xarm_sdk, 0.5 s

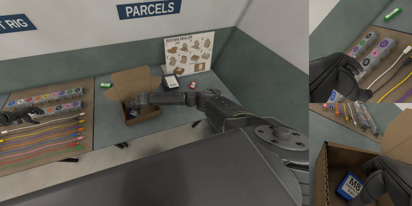R 461 35 47, 0 0 -100, 64 77 0, 81, tips 13 -11 103, 18 88 105, 3 89 105, -11 90 102, -23 85 87. L 513 539 127, 0 0 -100, -100 10 0, 44, tips 13 -11 105, 18 -68 105, 3 -68 105, -10 -68 102, -23 -71 92. Base. Head -16 58. Camera 120 -16 661, 50 -14 -85, -27 -96 0
right.set_servo_cartesian([461.5, 34.8, 47.0, -179.9, -0.1, 140.2])
right.set_gripper_position(850)
right.move_thumb(13.2, -10.8, 103.1)
right.move_index(17.5, 87.7, 104.7)
right.move_middle(3.1, 89.4, 105.4)
right.move_ring(-10.6, 89.8, 102.0)
right.move_little(-22.8, 85.0, 87.3)
left.set_servo_cartesian([513.3, 538.8, 127.5, 179.9, 0.0, -95.6])
left.set_gripper_position(469)
left.move_thumb(12.7, -10.7, 104.5)
left.move_index(17.6, -67.7, 105.5)
left.move_middle(3.0, -67.8, 105.1)
left.move_ring(-10.1, -68.4, 101.6)
left.move_little(-22.8, -70.5, 92.1)
base.move(0.0, 0.0, 0.0)
head.move(-15.6, 58.4)

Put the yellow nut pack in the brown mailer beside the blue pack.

right.set_servo_cartesian([460.0, -11.8, 122.1, -179.8, -0.2, 140.2])
right.move_thumb(13.1, -11.1, 103.5)
right.move_index(17.5, 88.5, 104.4)
right.move_middle(3.2, 90.1, 105.2)
right.move_ring(-10.5, 89.6, 101.8)
right.move_little(-23.9, 88.2, 85.3)
left.set_servo_cartesian([513.2, 538.8, 127.5, 179.9, 0.0, -95.6])
left.move_thumb(12.8, -10.7, 104.5)
left.move_index(17.5, -67.3, 105.0)
left.move_middle(3.0, -68.0, 105.2)
left.move_little(-22.7, -70.5, 92.1)
